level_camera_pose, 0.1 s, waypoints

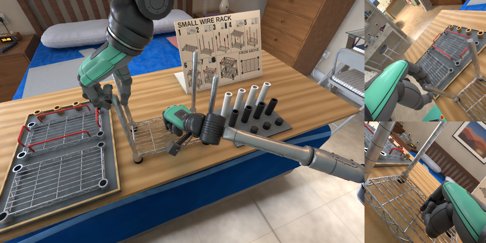R -53 450 389, -25 92 31, -59 -40 70, 0, tips 21 44 80, 17 51 125, 6 44 74, -10 40 66, -22 38 60. L -149 239 287, 0 100 -1, 100 0 9, 18, tips 15 -30 124, 24 -64 125, 6 -64 125, -10 -41 66, -21 -39 60. Base. Head 6 39. Camera 683, -1 73 68, 100 1 0
R487612347475592531441460570000t500500500i500500500m500500500r500500500l500500500 L463560322500600499600500509018t500500500i500500500m500500500r500500500l500500500 B500500500 E500500

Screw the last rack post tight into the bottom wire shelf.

R487617347477593529440463571000i500500499 L463560322500600499600500509009t500496500i500506500m500506500 E497499
